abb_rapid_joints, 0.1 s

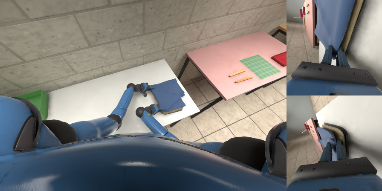R joints -47 0 84 -55 -105 16, 402 -130 54, 37 -77 -52, -23 47 -85, 19. L joints -10 16 65 58 -54 11, 596 -34 54, 38 -76 -52, -23 47 -85, 19. Torso joints 738. Base. Head 5 62. Camera 94 5 845, 47 4 -88, 9 -100 0
T_ROB_R: MoveAbsJ [-47.2,0.1,84.2,-55.4,-104.7,16.0], vmax, fine, tool0;
T_ROB_R: g_MoveTo 19.4;
T_ROB_L: MoveAbsJ [-10.4,15.6,64.5,57.9,-53.7,11.5], vmax, fine, tool0;
T_ROB_L: g_MoveTo 18.8;
Set_torso [737.8];
Set_base [0.0,0.0,0.0];
Set_head [4.9,62.0];

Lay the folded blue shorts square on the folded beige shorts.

T_ROB_R: MoveAbsJ [-48.5,0.7,84.4,-54.1,-106.0,16.4], vmax, fine, tool0;
T_ROB_R: g_MoveTo 22.3;
T_ROB_L: MoveAbsJ [-9.4,14.4,66.6,56.2,-55.4,12.6], vmax, fine, tool0;
T_ROB_L: g_MoveTo 22.3;
Set_base [0.1,-0.1,0.0];
